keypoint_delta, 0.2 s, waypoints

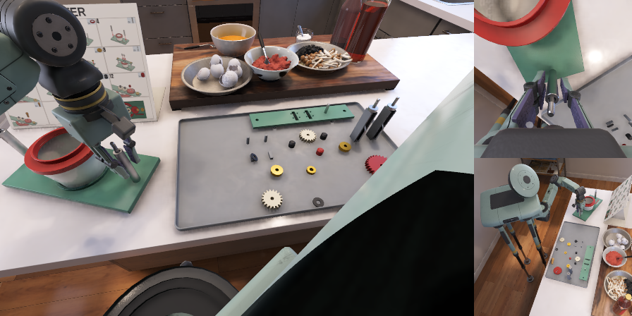R -231 336 268, -1 100 0, 51 1 86, 27. Base. Head -40 50. Camera 421, 0 77 64, 100 0 0

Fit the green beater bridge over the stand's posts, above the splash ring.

R500463500500500500500500500 B500500500
